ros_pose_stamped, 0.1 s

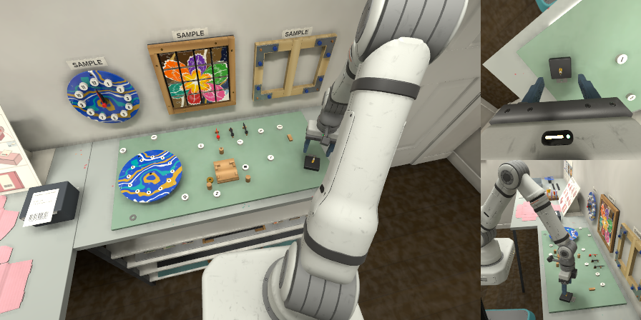R 491 -192 92, 0 0 -100, 35 94 0, 68. Base. Head -7 53. Camera -3 141 748, 59 -7 -80, -12 -99 0
pose: {position: {x: 0.4911, y: -0.1921, z: 0.0917}, orientation: {x: -0.180, y: -0.984, z: 0.000, w: 0.002}}
gripper: {position: 0.0685}
base: {forward: 0.0000, left: 0.0000, turn_left: 0.000}
head: {pan: -0.119, tilt: 0.930}

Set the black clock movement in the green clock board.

pose: {position: {x: 0.4913, y: -0.1921, z: 0.0865}, orientation: {x: -0.184, y: -0.983, z: 0.000, w: 0.002}}
base: {forward: 0.0001, left: 0.0000, turn_left: 0.000}
head: {pan: -0.117, tilt: 0.929}
